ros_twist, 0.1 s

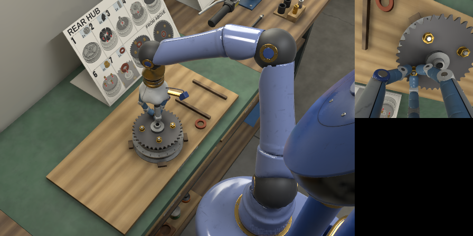R 489 -39 108, 0 0 -100, 14 99 0, 9, tips 0 -12 146, 11 7 146, -11 6 146. Camera -63 538 1157, 37 -46 -80, -77 -63 0

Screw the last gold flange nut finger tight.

twist: {linear: {x: 0.000, y: 0.000, z: 0.000}, angular: {x: 0.01, y: -0.01, z: -2.22}}
gripper: {position: 0.000}
thumb: {thumb_x: 0.000, thumb_y: 0.000, thumb_z: 0.000}
index: {index_x: 0.014, index_y: -0.007, index_z: 0.008}
middle: {middle_x: 0.000, middle_y: 0.000, middle_z: 0.000}
